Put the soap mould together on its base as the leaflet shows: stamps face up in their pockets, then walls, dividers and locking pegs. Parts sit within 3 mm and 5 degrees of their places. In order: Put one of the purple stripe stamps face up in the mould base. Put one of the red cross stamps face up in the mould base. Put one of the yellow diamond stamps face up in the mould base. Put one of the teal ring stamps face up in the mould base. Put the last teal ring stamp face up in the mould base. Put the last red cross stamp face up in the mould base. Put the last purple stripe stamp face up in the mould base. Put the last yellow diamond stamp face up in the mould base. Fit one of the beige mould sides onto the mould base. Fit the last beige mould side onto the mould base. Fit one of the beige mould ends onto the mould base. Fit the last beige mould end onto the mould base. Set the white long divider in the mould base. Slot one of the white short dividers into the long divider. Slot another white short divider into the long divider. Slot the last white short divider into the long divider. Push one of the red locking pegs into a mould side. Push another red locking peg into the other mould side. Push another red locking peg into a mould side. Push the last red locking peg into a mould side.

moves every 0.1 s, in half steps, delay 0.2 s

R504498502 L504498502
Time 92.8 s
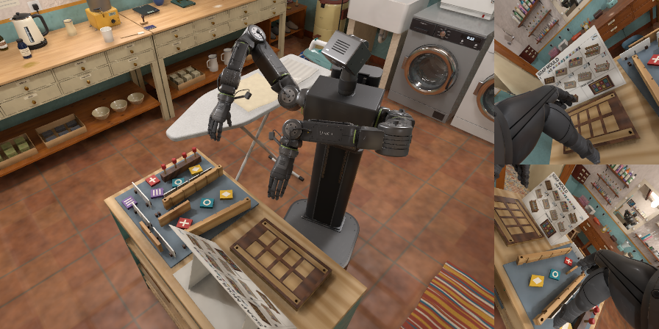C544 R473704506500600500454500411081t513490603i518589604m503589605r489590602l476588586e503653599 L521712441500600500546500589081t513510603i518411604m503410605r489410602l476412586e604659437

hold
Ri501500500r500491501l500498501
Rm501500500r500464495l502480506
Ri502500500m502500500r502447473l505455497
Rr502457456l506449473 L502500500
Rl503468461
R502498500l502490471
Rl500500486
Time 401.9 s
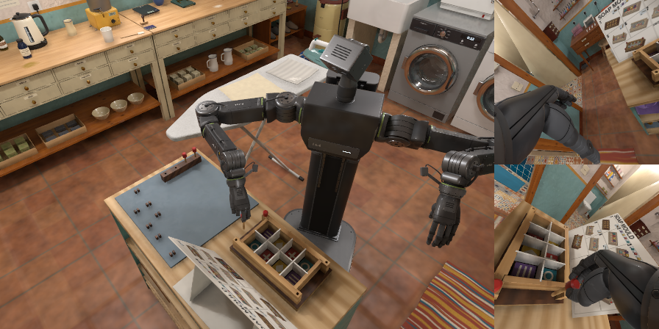C544 R492736428498600498525499403013t513526604i520551605m505553605r492536547l482535543e458695520 L629706390500600500538500592081t513510603i518411604m503410605r489410602l476412586e700686448

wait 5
R498500502
hold
hold
hold
R493498492t499508497m501495497r499501500
R487498483498500500500
R480498473
R478500471
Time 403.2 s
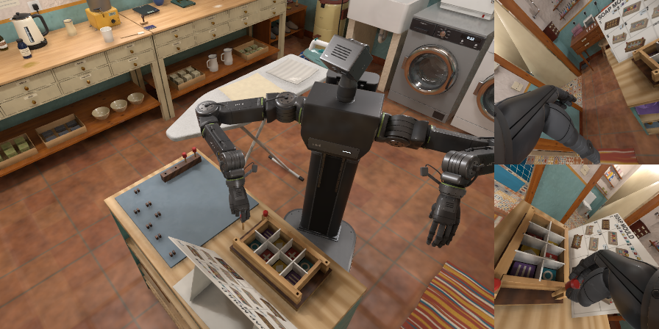C544 R491736427498600498525499403013t512526604i520551605m506553605r491536547l482535543e458695520 L629705390500600500538500592081t513510603i518411604m503410605r489410602l476412586e700686448

R478500471
R478500471
R478498469498500500500
R478498471
R485500479t501508498
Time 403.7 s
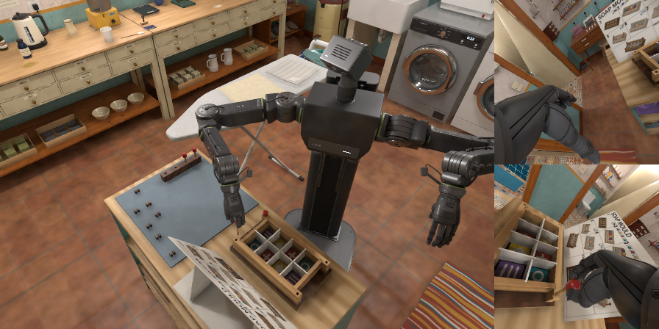C544 R486736421498600498525498403013t512526604i520551605m506553605r491536547l482535543e459696515 L629706390500600500538500592081t513510603i518411604m503410605r489410602l476412586e700686448

R491504491
R498506498
hold
R500504502
R500504502
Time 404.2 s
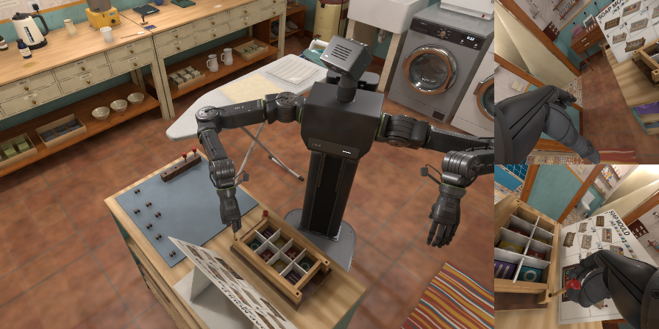C544 R484737418498600497525498403014t512526604i520551605m506553604r491536547l482535543e459696513 L629705390500600500538500592081t513510603i518411604m503410605r489410602l476412586e700686448

R500508502
R500510502
R500510502t502509498
R500508502
hold
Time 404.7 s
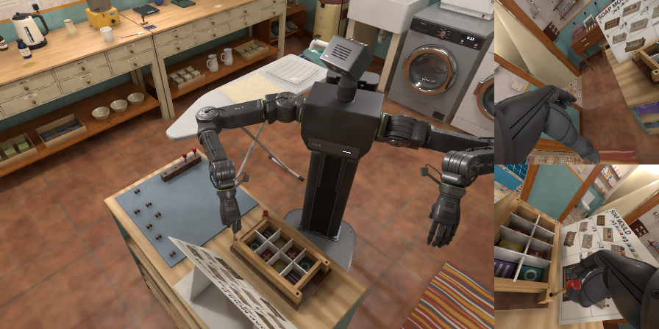C544 R484738418498600497525497403013t512526604i520551605m506553604r491536547l482535543e459697513 L629705390500600500538500592081t513510603i518411604m503410605r489410602l476412586e700686448

hold
hold
hold
hold
hold
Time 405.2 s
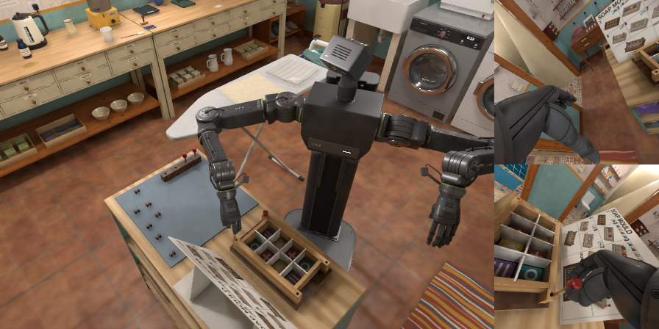C544 R484739418498600497525498403013t514526604i520551605m506553604r491536547l482535543e459697513 L629706390500600500538500592081t513510603i518411604m503410605r489410602l476412586e700686448

hold
R500496502
R500492502
R500490502
R502488506
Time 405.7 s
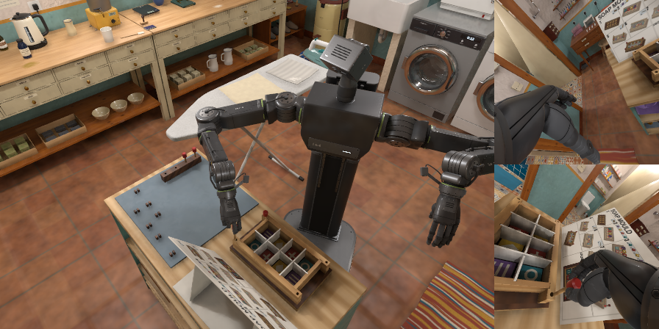C544 R484738418498600497525498403013t514526604i520551605m506553604r491536547l482535543e459697513 L629706390500600500538500592081t513510603i518411604m503410605r489410602l476412586e700686448

R511492521t499509498m499496499
R519494539
R526498552
R528498558
R528498560
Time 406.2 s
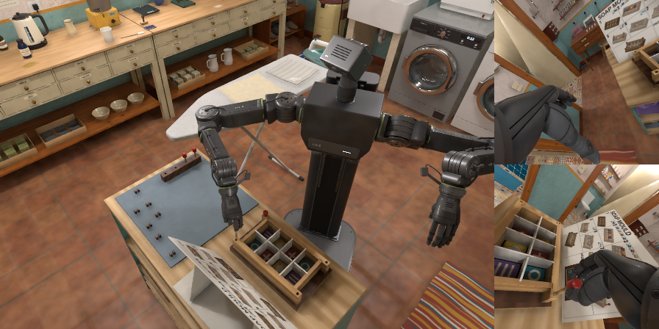C544 R487737422498600497525497403013t513527604i520551605m505554605r491536547l482535543e458696517 L629706390500600500538500592081t513510603i518411604m503410605r489410602l476412586e700686448

R528500558
R521500543
R512500525
hold
hold
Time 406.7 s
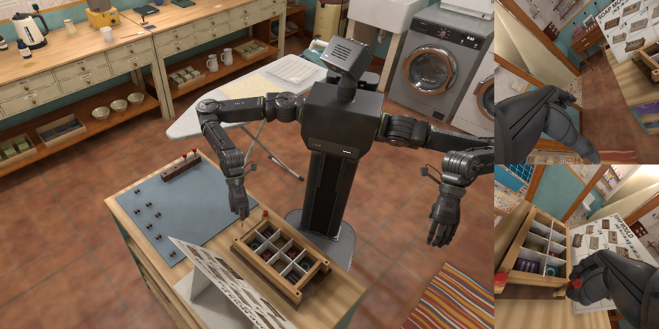C544 R491737432498600497525497403013t513527604i520551605m505554605r491536547l482535543e458695525 L629705390500600500538500592081t513510603i518411604m503410605r489410602l476412586e700686448

hold
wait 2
R488498477
R477500451500498498500
R470500434e502502444
R470500434500500496500e504504444
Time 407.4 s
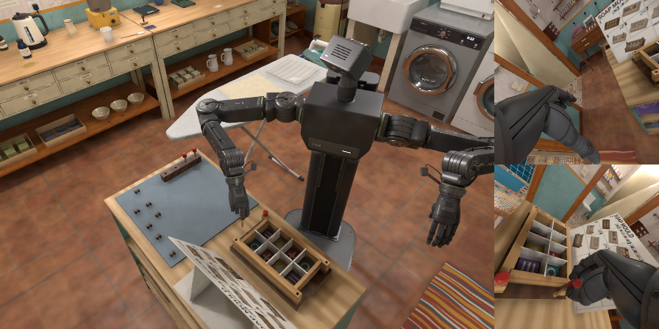C544 R490737429499600497525498403013t513527604i520551605m505554605r491536547l482535543e458695523 L629705390500600500538500592081t513510603i518411604m503410605r489410602l476412586e700686448

R474500448e505504454
R481498461e504506468
R489498479e503502480
R495498490498500500500
hold
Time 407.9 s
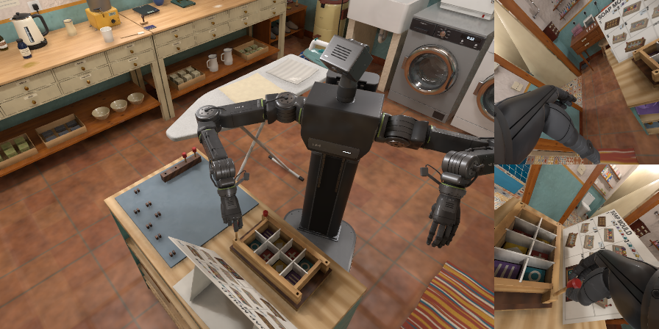C544 R485737419501600497525497403013t513527604i520551605m505554605r491536547l482535543e459696514 L629706390500600500538500592081t513510603i518411604m503410605r489410602l476412586e700686448

hold
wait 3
R498502500
R498506500
hold
R500506502
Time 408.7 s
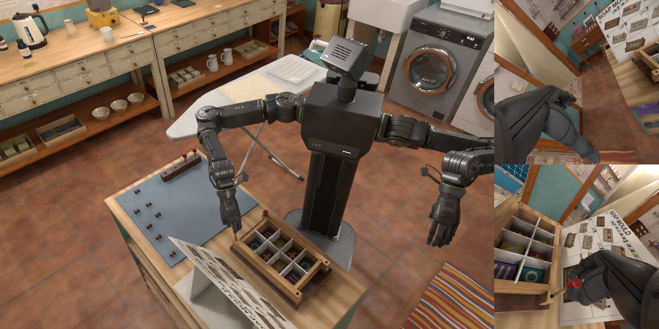C544 R485738418500600497525497403013t513527604i520551605m505554605r491536547l482535543e459696514 L629706390500600500538500592081t513510603i518411604m503410605r489410602l476412586e700686448

R500508502
R500510502
R500510502
R500510502
hold
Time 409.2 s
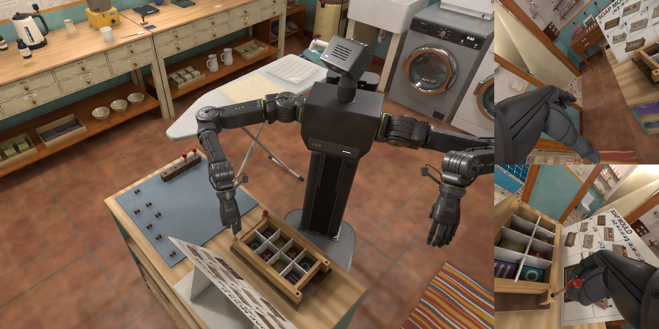C544 R485739418500600497525497403013t513527604i520551605m505554605r491536547l482535543e459697514 L629705390500600500538500592081t513510603i518411604m503410605r489410602l476412586e700686448

hold
hold
hold
hold
hold
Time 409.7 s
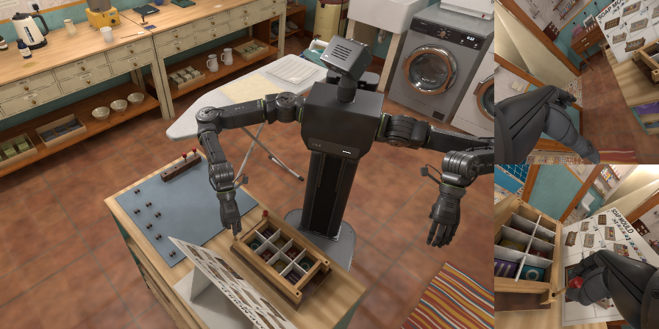C544 R485740418500600497525497403013t513527604i520551605m505554605r491536547l482535543e459697514 L629706390500600500538500592081t513510603i518411604m503410605r489410602l476412586e700686448

hold
R500496502
R500494502
R500492502
R502492504
R511492521
R519496539
R526498552
R528498558
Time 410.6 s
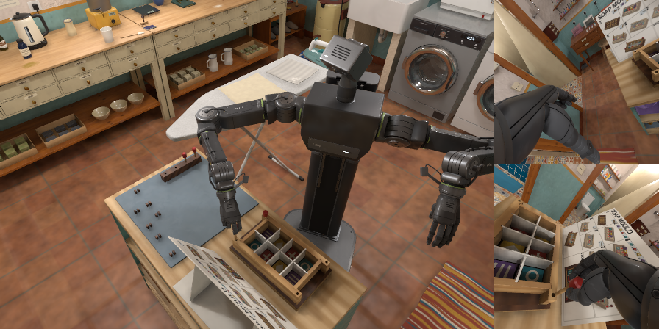C544 R485739419500600497525497403013t513527604i520551605m505554605r491536547l482535543e459696516 L629706390500600500538500592081t513510603i518411604m503410605r489410602l476412586e700686448

R528498560
R526498558
R521500543
hold
hold
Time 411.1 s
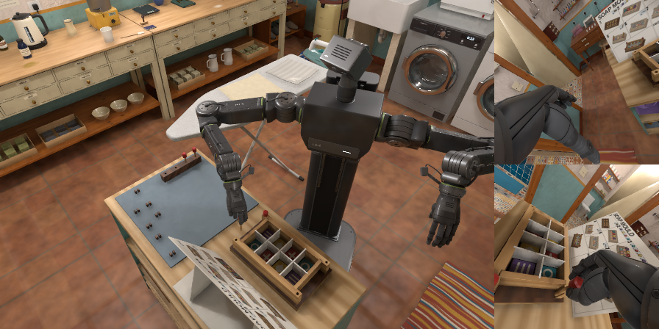C544 R491739430500600496525496403013t513527604i520551605m505554605r491536547l482535543e458695525 L629705390500600500538500592081t513510603i518411604m503410605r489410602l476412586e700686448

hold
hold
hold
R500498504
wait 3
R493498488
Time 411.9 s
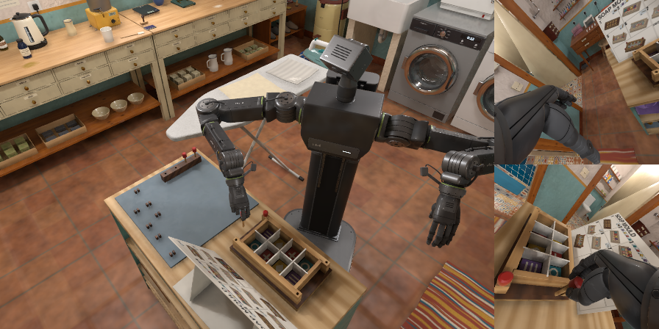C544 R492739432500600497525497403013t513527604i520551605m505554605r491536547l482535543e458695525 L629705390500600500538500592081t513510603i518411604m503410605r489410602l476412586e700686448

R488498475
R482498463
R481498461
R481498459
R481498461
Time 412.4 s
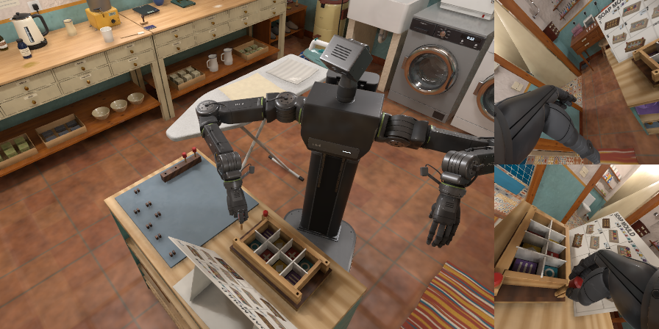C544 R489739427501600497525497403013t513527604i520551605m505554605r491536547l482535543e458696521 L629706390500600500538500592081t513510603i518411604m503410605r489410602l476412586e700686448

R479498461
R482500463500502500500
R486500473
R493502484
hold
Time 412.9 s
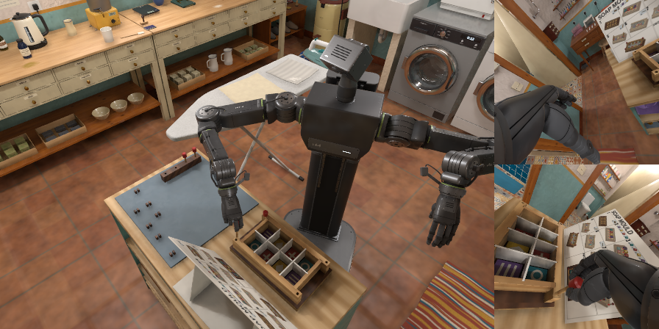C544 R485739419501600497525497403013t513527604i520551605m505554605r491536547l482535543e459697515 L629706390500600500538500592081t513510603i518411604m503410605r489410602l476412586e700686448

hold
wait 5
R500500504
R500502504
R500504504
R500506502
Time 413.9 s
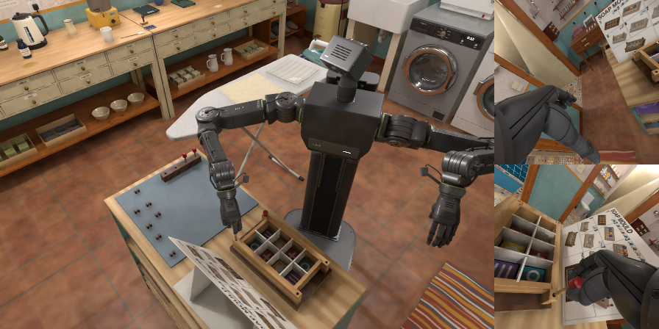C544 R485739418501600497525497403013t513527604i520551605m505554605r491536547l482535543e459698514 L629706390500600500538500592081t513510603i518411604m503410605r489410602l476412586e700686448

R500508502
R500508502
R500506502
hold
hold
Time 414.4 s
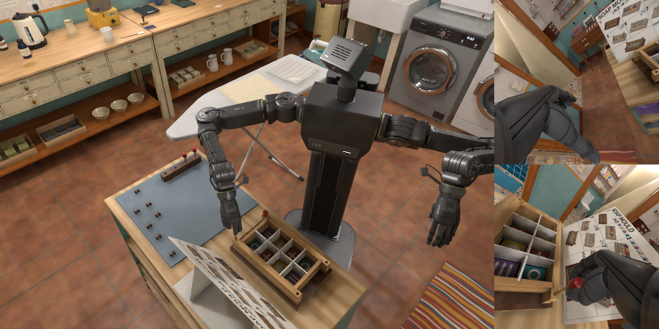C544 R485741419501600497525497403013t513527604i520551605m505554605r491536547l482535543e459698514 L629706390500600500538500592081t513510603i518411604m503410605r489410602l476412586e700686448

hold
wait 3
R500516502e500498498
R500532502
R500548502
R500552502
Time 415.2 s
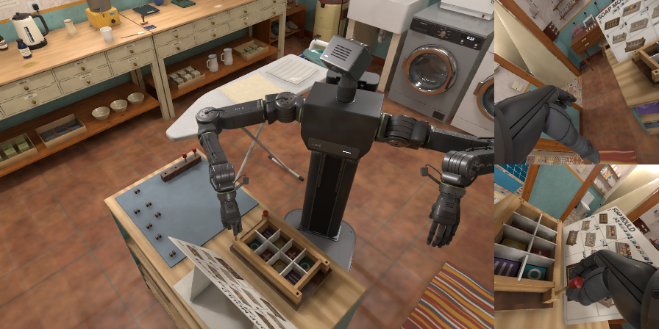C544 R485743418501600497525497403013t513527604i520551605m505554605r491536547l482535543e459698514 L629706390500600500538500592081t513510603i518411604m503410605r489410602l476412586e700686448

R500552502
R500550502
R500542502
R500534502
R500520502
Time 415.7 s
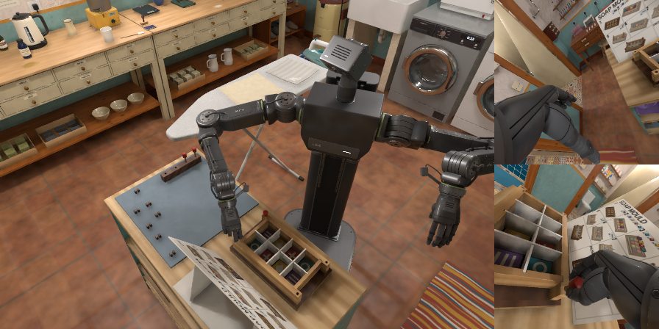C544 R485753418501600497525497403013t513527604i520551605m505554605r491536547l482535543e459701514 L629705390500600500538500592081t513510603i518411604m503410605r489410602l476412586e700686448

hold
hold
hold
hold
hold
hold
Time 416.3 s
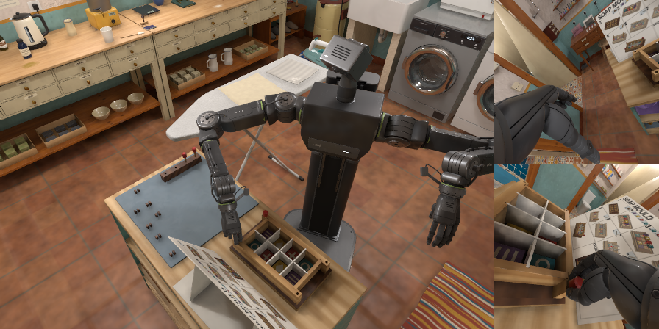C544 R485756418501600497525497403013t513527604i520551605m505554605r491536547l482535543e460702514 L629706390500600500538500592081t513510603i518411604m503410605r489410602l476412586e700686448

Rt500504499i499498500m500497500
Rt501500500i500499500m500499500
Rt500499500i500501500m500501500
Rt500498500i500502500m500502500
Rt500498500i500503500m500503500
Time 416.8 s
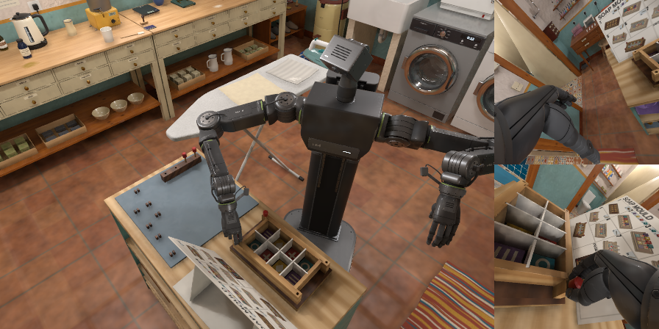C544 R485756418501600497525497403015t513526605i520552605m505554605r491536547l482535543e460702514 L629706390500600500538500592081t513510603i518411604m503410605r489410602l476412586e700686448

Rt500498500i500503500m500503500
Rt500496500i500504500m500503500r500499501l500500501
Rm500501500r500500503
Rr500499504l501498504
Ri500501500l501497504
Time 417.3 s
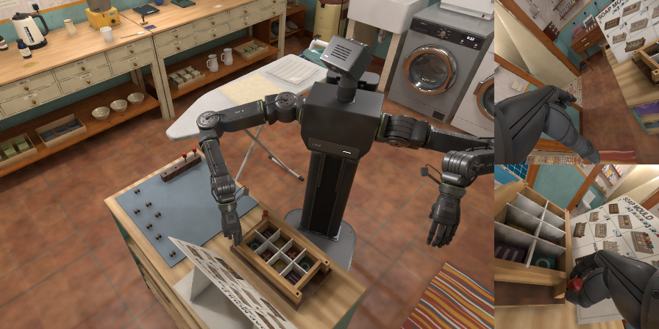C544 R485756418501600497525497403024t513522605i520557605m505558606r491536548l481535543e460702514 L629706390500600500538500592081t513510603i518411604m503410605r489410602l476412586e700686448

R500496502r501498504l501499504
R500492502r500499504l500500503
R500488502r500499503
R500488502
R500490502r500500501l500500501
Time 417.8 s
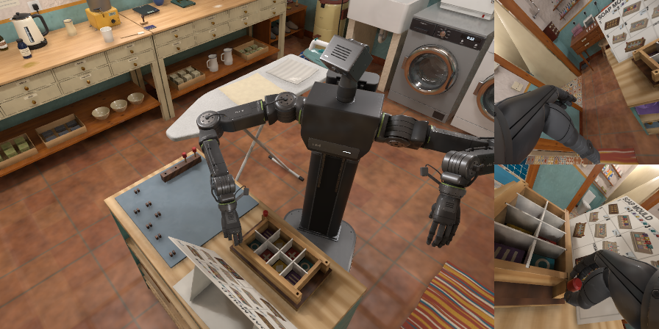C544 R485755418501600497525497403025t513521605i520558605m505558605r491534554l482533549e460702514 L629706390500600500538500592081t513510603i518411604m503410605r489410602l476412586e700686448

hold
hold
hold
Rt500505500i500494500m500495500
hold
Rt500505500i500494500m501494500
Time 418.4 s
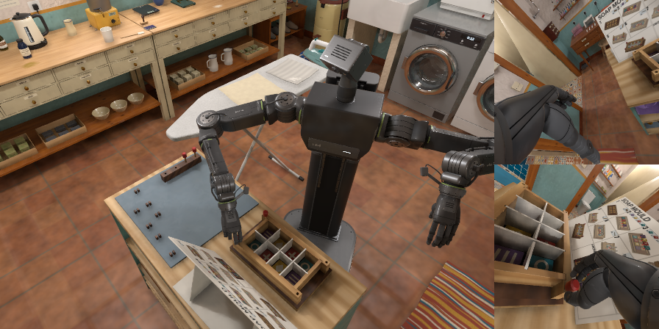C544 R485754418501600497525497403020t513523605i520555606m505556606r491534555l482533550e460702514 L629706390500600500538500592081t513510603i518411604m503410605r489410602l476412586e700686448

Rt500501500i500499500m500499500
Rt500505499i499497499m500497499r500500499
Rt501509497i499496498m500496497r500500497l501500498
Rm500496498
Rt501509497i499495499m500495498
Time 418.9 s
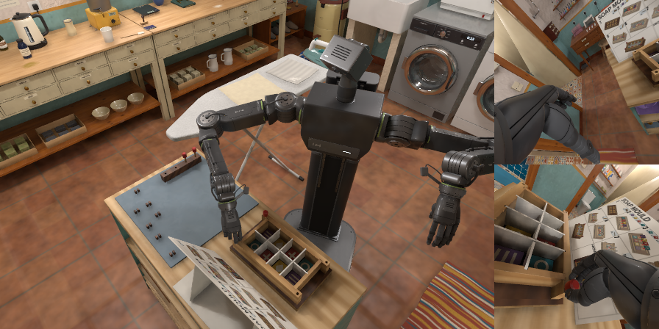C544 R485754418501600497525497403014t513526604i520551605m505553605r491534554l482533549e460702514 L629706390500600500538500592081t513510603i518411604m503410605r489410602l476412586e700686448

Rr500500498l501500498
Rt500508498r500500498
Rr500500498l500500498
hold
Rr500500498l500500498
R500498502
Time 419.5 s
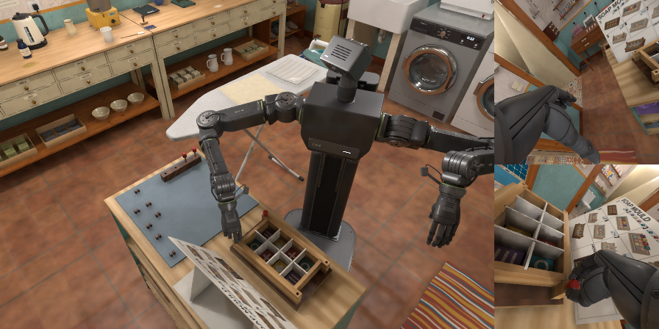C544 R485754418501600497525497403014t513526604i520551605m505553605r492534551l482533546e460702514 L629706390500600500538500592081t513510603i518411604m503410605r489410602l476412586e700686448

hold
Rr500501498l500501499
hold
hold
R500502502
R500504502
Rt501509498r500501499l500501499
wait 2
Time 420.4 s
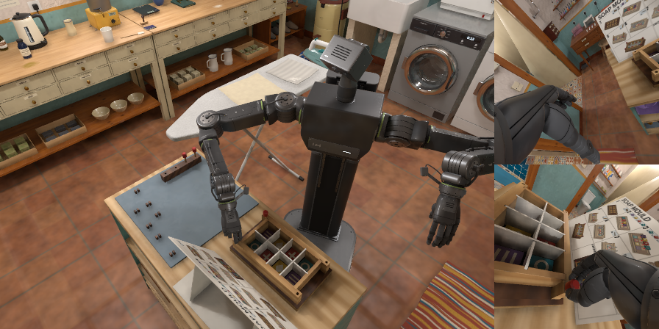C544 R485754418501600497525497403013t513526604i520551605m505553605r492535548l482534543e460702514 L629705390500600500538500592081t513510603i518411604m503410605r489410602l476412586e700686448

R500502502
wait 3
R500500502t500504499i500498499m500498499
Rt500499500i500499500m500499500
Ri500501500m500501500
R500494504t500499500i500502500m500502500
R497464510t500498500i500503500m500503500
R489432521t500501500i499500500m500500499
R471422552t500495500i500506500m500505500r500500501l500500501
R454432585t500494500i500508500m500505500r500500503l500499503
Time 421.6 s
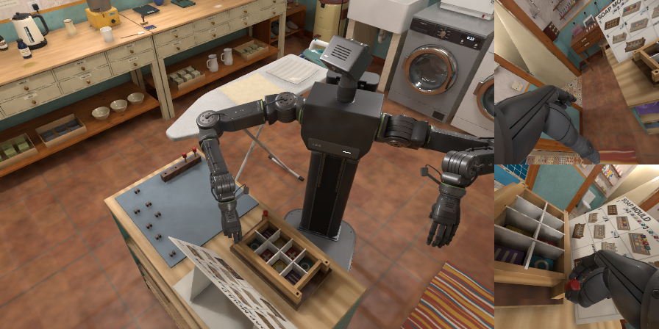C544 R484752419501600497525497403019t513524604i520554606m505556605r492535547l482535543e459700515 L629706390500600500538500592081t513510603i518411604m503410605r489410602l476412586e700686448

R439456612502502500500i500507500r500499503l500499502
R430474625m500502500r500499505l501498504
R429488631m500501500l500500503
R427494631r500500503
R427496631502502500500l500500501
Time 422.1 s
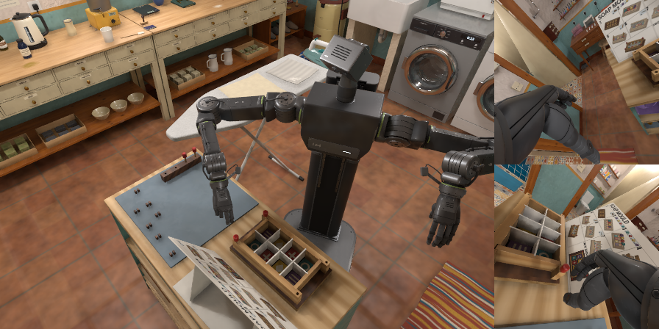C544 R475741437500600497524497403030t512518604i520561606m505560605r492534552l482533546e459693537 L629705390500600500538500592081t513510603i518411604m503410605r489410602l476412586e700686448

R427498631r500500503l501499502
R427500633l501499502e543464605
R427500633502502500500
R427500633
R427500633
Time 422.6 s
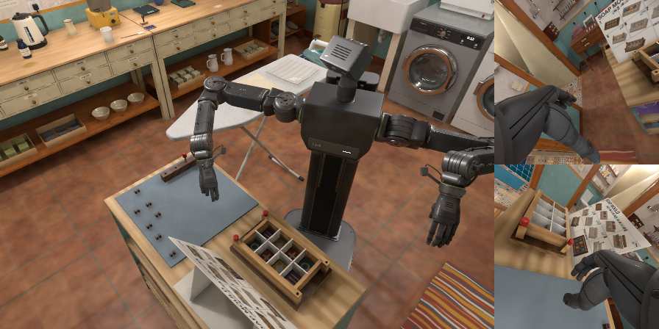C544 R460741463500600498523498403031t512518604i520561606m505561605r492534555l482533550e467685559 L629705390500600500538500592081t513510603i518411604m503410605r489410602l476412586e700686448

R427498633502502500500
R427500633
R427498633
R427498633
R427500633502502500500
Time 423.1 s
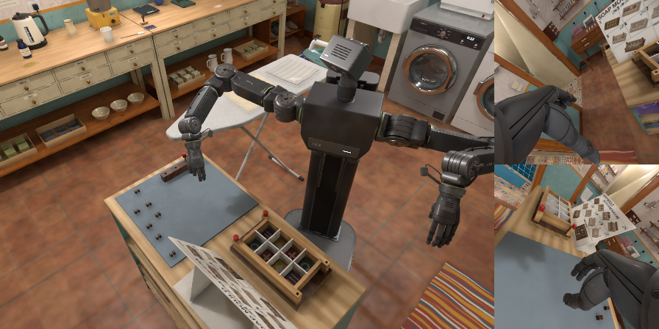C544 R446741489500600498522498402031t512518604i520561606m505561605r492534556l482533550e477681574 L629705390500600500538500592081t513510603i518411604m503410605r489410602l476412586e700686448

R427502631
R428504627
R434508619502502502500
R443512606
R452518589
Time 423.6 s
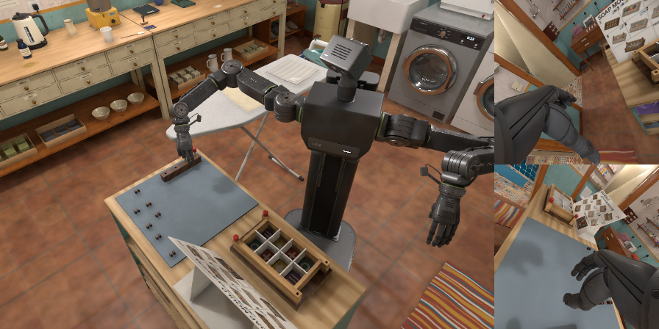C544 R432741514500600498521498402031t512518604i520561606m505561605r492534556l482533550e482682579 L629705390500600500538500592081t513510603i518411604m503410605r489410602l476412586e700686448

R466524564
R479526540
R489520521
hold
R500504504502500500500
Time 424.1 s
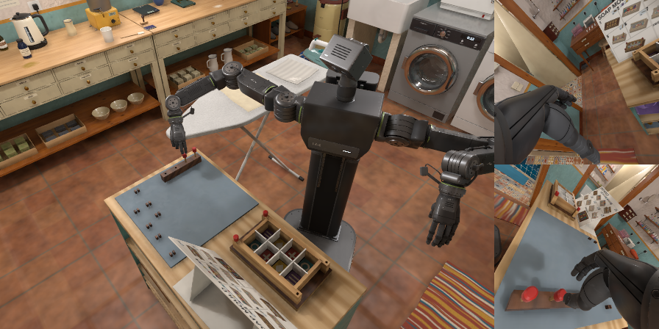C544 R424745529500600499520499402031t512518604i520561606m505561605r492534556l482533550e482685579 L629705390500600500538500592081t513510603i518411604m503410605r489410602l476412586e700686448

hold
hold
hold
hold
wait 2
R502498500
